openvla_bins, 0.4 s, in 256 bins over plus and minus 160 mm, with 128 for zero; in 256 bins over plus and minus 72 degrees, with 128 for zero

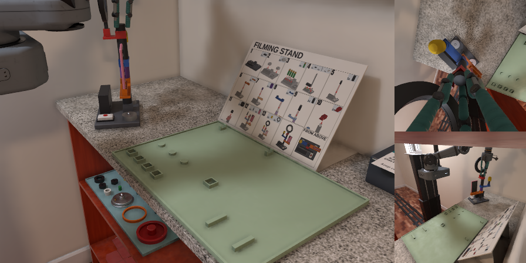R -250 -354 1168, -10 91 40, 98 3 18, 31. Camera 1386, -1 -90 -43

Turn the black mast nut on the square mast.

128 120 125 128 128 128 42
